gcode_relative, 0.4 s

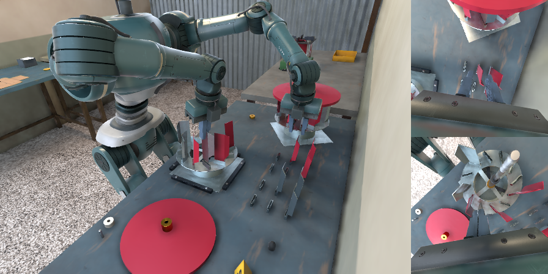R 322 -68 186, -19 6 -98, 43 90 -2, 0. L 546 162 137, -2 21 -98, 100 -1 -2, 28. Base. Camera 663 -596 561, -46 72 -52, 86 51 -6

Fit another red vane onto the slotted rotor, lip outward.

T1 G91 G1 X0.7 Y-0.7 Z-2.1 A0.4 B-0.3 C0.5 S0.2
T2 G91 G1 X-0.4 Y0.1 Z-6.4
